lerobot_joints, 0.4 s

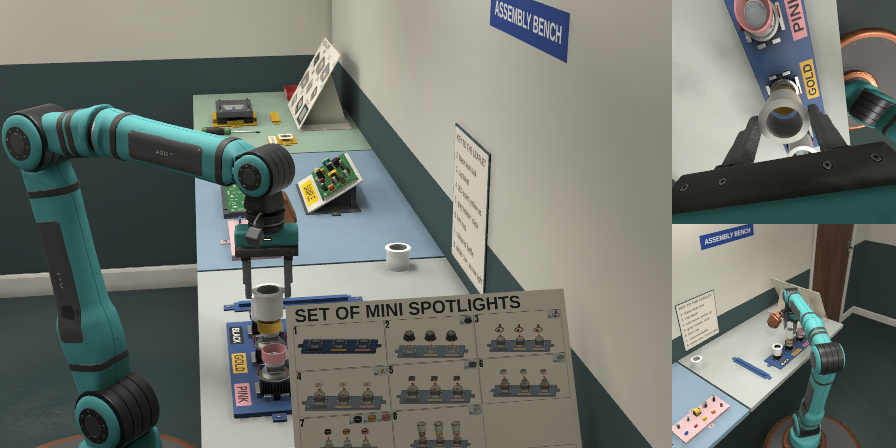R joints 44 -19 113 0 86 -125, 351 -280 152, 0 0 -100, -99 15 0, 59. Base. Camera 118 -1952 858, 20 92 -33, 98 -21 -1
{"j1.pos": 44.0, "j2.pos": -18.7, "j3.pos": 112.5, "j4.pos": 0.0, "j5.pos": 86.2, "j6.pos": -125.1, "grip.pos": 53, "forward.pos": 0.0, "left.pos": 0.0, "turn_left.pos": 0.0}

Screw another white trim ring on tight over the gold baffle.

{"j1.pos": 44.0, "j2.pos": -18.7, "j3.pos": 113.0, "j4.pos": -0.1, "j5.pos": 85.7, "j6.pos": -125.1, "grip.pos": 47, "forward.pos": 0.1, "left.pos": 0.2, "turn_left.pos": 0.0}
